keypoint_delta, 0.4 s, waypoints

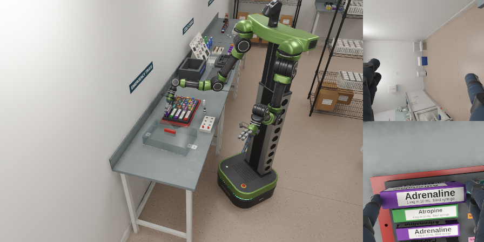R -138 1282 1849, -19 98 7, 32 0 95, 125, tips 0 -72 145, 12 69 146, -12 69 147. L 334 1046 1127, -59 33 -74, 22 94 24, 126, tips 0 75 145, 12 -74 147, -12 -74 147. Base. Camera 1364, -1 61 79, 100 2 0

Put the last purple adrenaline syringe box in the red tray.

R503511498505498512494500485t500510503i500491502m500493502 L500500500500500501500500500 B500500500
